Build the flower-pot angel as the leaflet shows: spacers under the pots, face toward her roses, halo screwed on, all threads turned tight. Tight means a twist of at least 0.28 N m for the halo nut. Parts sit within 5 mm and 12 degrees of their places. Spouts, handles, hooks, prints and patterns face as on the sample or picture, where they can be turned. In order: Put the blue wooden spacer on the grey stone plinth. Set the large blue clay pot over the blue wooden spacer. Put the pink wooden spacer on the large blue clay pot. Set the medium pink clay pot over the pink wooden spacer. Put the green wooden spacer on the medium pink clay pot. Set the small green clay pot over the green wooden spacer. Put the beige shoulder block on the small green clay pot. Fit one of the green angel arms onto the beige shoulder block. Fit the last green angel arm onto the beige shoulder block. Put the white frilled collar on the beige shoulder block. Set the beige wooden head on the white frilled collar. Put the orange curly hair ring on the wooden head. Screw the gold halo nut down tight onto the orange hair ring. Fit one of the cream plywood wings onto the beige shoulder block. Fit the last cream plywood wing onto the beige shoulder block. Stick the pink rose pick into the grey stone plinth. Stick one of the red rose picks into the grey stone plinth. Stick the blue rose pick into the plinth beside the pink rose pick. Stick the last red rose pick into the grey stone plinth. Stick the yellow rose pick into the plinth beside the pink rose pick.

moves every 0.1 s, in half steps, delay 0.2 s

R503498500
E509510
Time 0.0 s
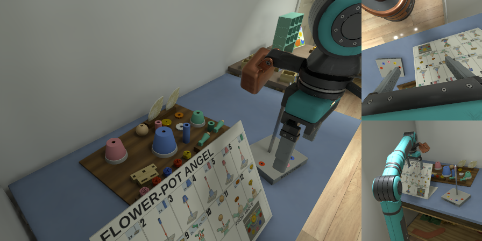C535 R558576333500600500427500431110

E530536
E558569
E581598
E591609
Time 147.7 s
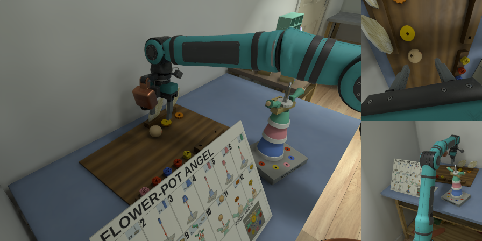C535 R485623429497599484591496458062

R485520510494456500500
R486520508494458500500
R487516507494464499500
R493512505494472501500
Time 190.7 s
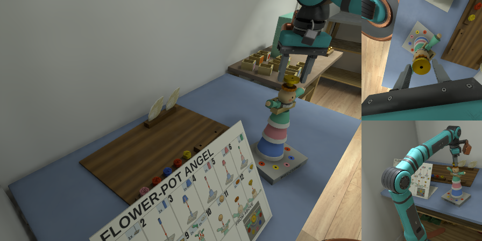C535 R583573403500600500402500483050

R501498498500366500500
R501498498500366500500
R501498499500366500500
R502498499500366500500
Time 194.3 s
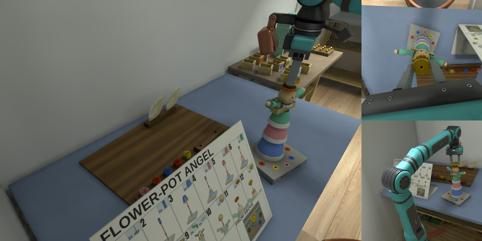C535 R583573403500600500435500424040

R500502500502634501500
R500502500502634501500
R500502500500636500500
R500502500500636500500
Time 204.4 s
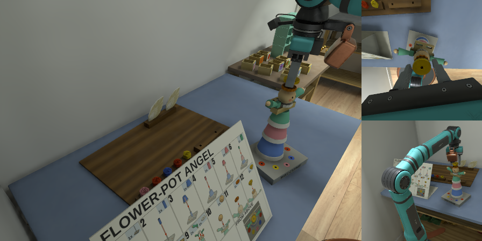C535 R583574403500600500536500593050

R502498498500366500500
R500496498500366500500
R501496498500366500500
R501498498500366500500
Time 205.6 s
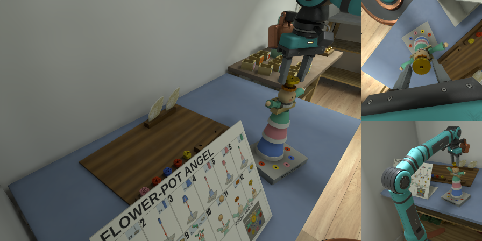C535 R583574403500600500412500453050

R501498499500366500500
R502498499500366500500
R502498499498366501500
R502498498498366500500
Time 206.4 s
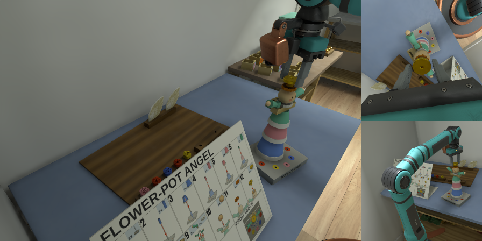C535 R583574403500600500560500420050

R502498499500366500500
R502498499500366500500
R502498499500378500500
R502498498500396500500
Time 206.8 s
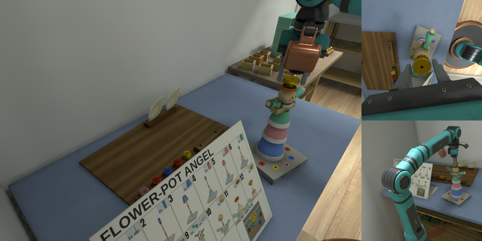C535 R583574403500600500598500479050

R502498498500428500460
R500498498500462500460
R501498498500486500460
hold
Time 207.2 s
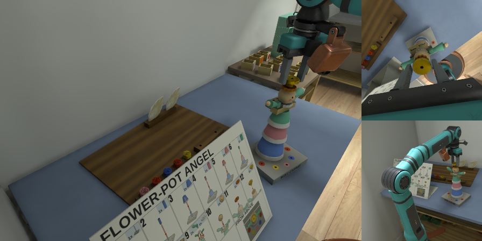C535 R583574403500600500592500539040

R501498498500514500500
R501498498500538500500
R501498498500570500500
R501498498500600500500
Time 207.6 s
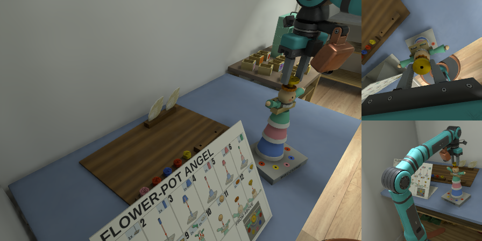C535 R583574403500600500593500536040

R500500498500620500500
R500506498500630500500
R500510498500632500500
R499516498500632500500
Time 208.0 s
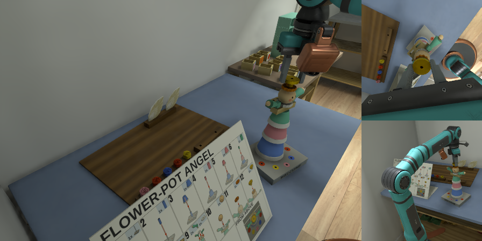C535 R583574403500600500597500477040

R501518497500632500500
R501518499500634500500
R501518498500634500500
R501518498500634500500
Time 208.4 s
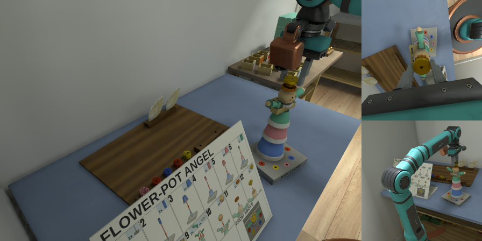C535 R583574403500600500542500409040

R500518498500632500500
R500518498500632500500
R500518498500632500500
R499518498500634500500
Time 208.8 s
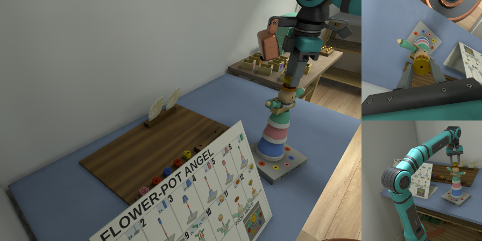C535 R583574403500600500473500404040

R499518498500634500500
R500518500500634500500
R501518498500632500500
R501518498500632500500
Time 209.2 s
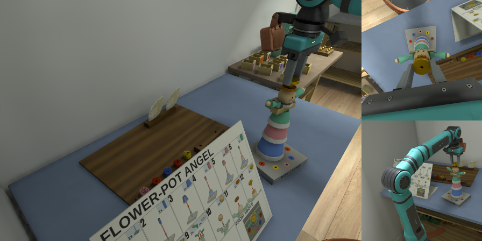C535 R583574403500600500411500454040

R500518498500632500500
R500518498500634500500
R500518498500634500500
R500518500500634500500
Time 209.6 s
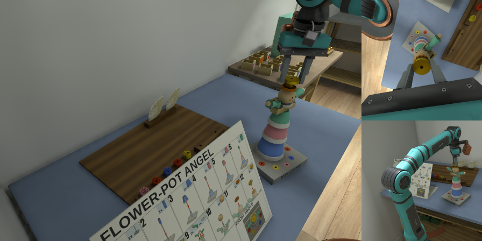C535 R583574403500600500405500531040

R500518500500632500500
R501518499500632500500
R501518498500622500500
R501518498500604500500
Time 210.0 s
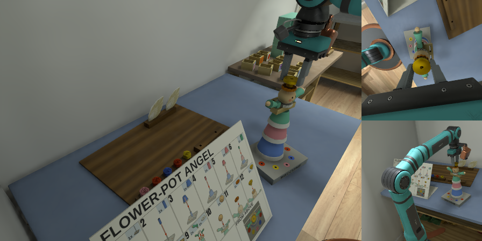C535 R583574403500600500466500594040

R500518498500572500500
R500518498500540500500
hold
hold
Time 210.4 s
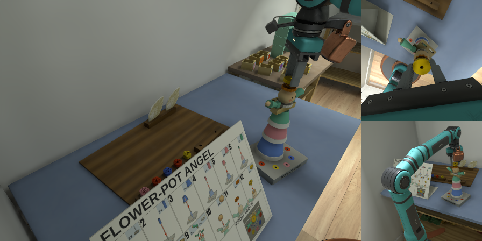C535 R583574403500600500514500599040

hold
R500514498
R500508498
R500504498
R500500498500500500510
R500498498
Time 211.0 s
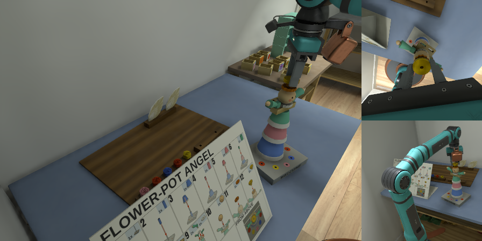C535 R583574403500600500518500598040

hold
hold
R504496499500496500500
R502498500500476500500
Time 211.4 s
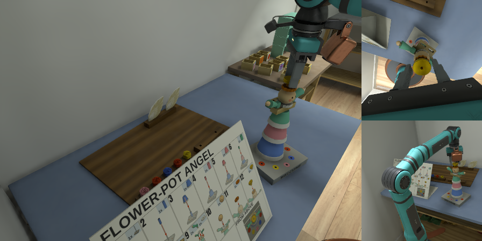C535 R583574403500600500518500598050

R502498500500450500500
R502498498500418500500
R502498498500396500500
R502498498500382500500
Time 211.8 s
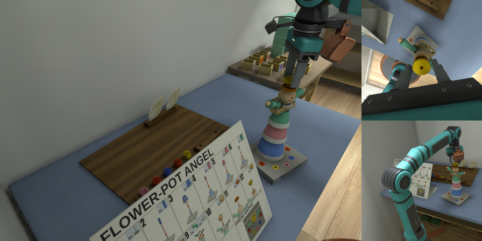C535 R583574403500600500484500599050

R500498498502376500500
R501498498502374501500
R501498498502374501500
R501498499500376500500
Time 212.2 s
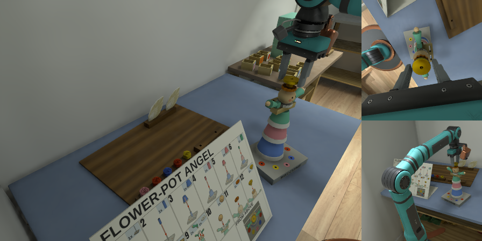C535 R583574403500600500421500562050

R502498499500376500500
R501498497500376500500
R502498498500376500500
R502498498500376500500
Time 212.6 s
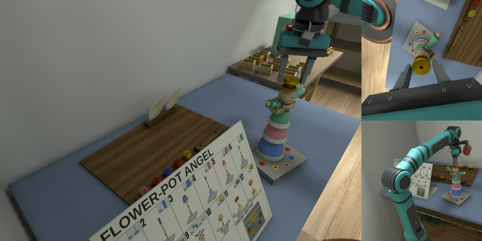C535 R583574403500600500400500500050

R500498498500378500500
R501498498499394502500
R501498498499416502460
R501498499500450500460
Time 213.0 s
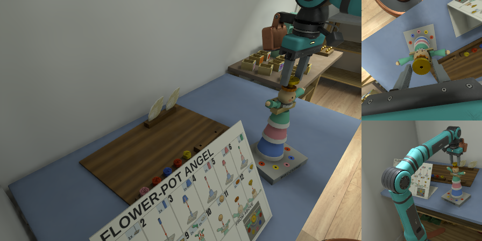C535 R583574403500600500430500429050

R501498499500476500460
R502498499500494500490
R502498499500502500490
R502498499500518500490
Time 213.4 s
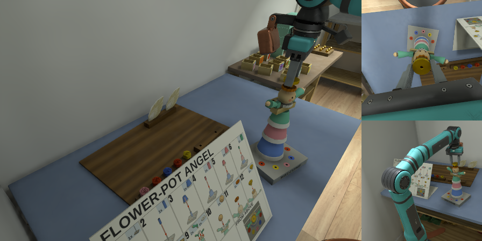C535 R583574403500600500442500419041

R502498499500538500500
R502498499500562500500
R502498499500580500500
R501502499500590500500
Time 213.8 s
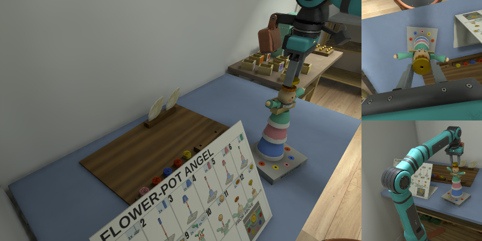C535 R583574403499600500424499435041

R501506498500592500500
R501512498500580500500
R501516498500564500500
R500518498500540500500
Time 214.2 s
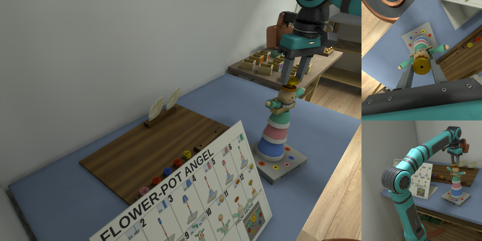C535 R583574403499600500402499481041

hold
hold
hold
R500518498500522500500
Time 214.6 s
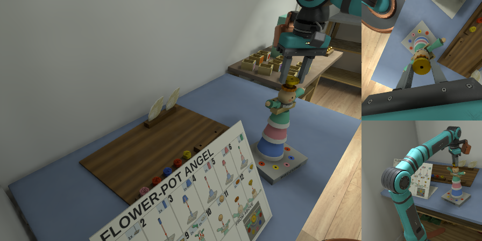C535 R583574403499600500400500494041

R500518498500546500500
R500520498500576500500
R500520498500594500500
R500520498500592500500
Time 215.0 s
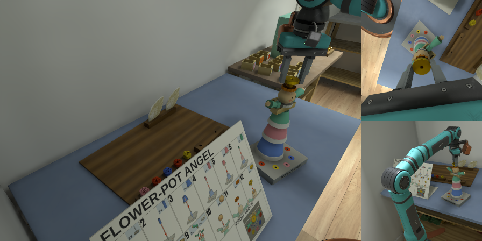C535 R583574403500600501403500523041

R499520498500576500500
R499520498500548500500
hold
hold
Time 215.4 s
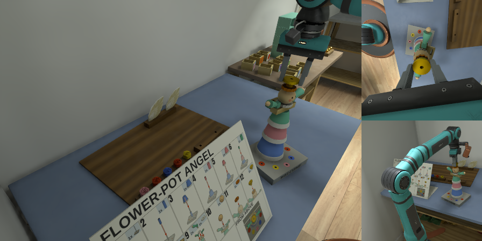C535 R583574403500600501419499559041

hold
hold
R500520497500526500500
R500520497498550501500
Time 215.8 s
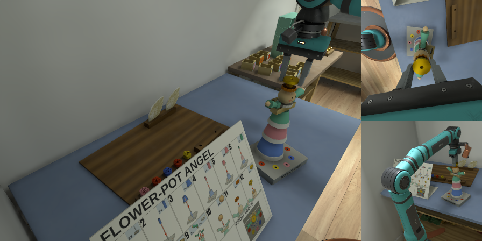C535 R583574403500600501421500562041

R500520497498570501500
R500520497500570500500
R500520497500550500500
hold
